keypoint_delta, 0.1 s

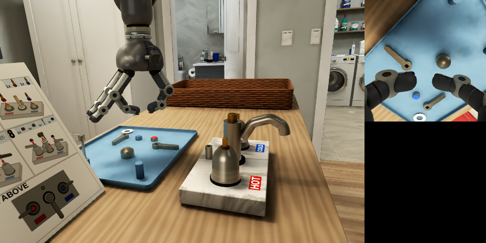R -107 154 631, -3 100 -1, -90 -3 -43, 20, tips 0 -24 158, 30 122 160, 0 19 160, -30 122 160. Base. Camera 1117, -1 28 96, 100 5 0

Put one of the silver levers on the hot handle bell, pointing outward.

R487505513505500500493499504t500500500i500503497m500501501r500503497 B500500500
